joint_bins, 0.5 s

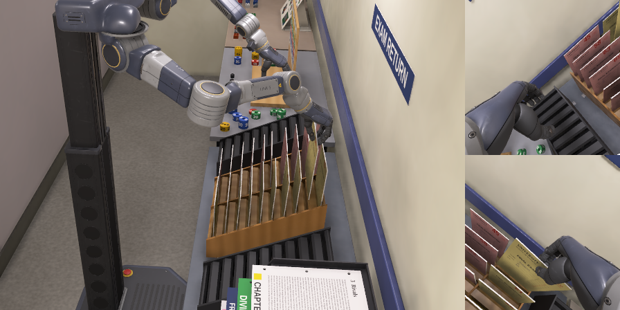R joints 33 78 -95 76 58 -48 46, 629 -106 1146, 0 11 -99, 98 17 2, 0, tips 15 39 124, 21 53 125, 4 51 125, -12 48 122, -28 49 109. L joints 65 100 -125 97 65 -22 47, 511 332 1120, 0 0 -100, -99 11 0, 60, tips 15 -9 125, 21 -84 125, 4 -85 126, -12 -85 122, -28 -87 109. Torso joints 823. Base. Camera 422 -1627 2014, -3 85 -53, 100 5 3

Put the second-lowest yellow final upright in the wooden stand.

123 114 122 118 109 135 136 1 128 128 128 128 128 128 128 128 128 128 128 128 128 128 128 128 128 128 128 128 128 128 158 128 128 128 128 128 128 128 128 128 128 128 128 128 128 128 128 128 128 128
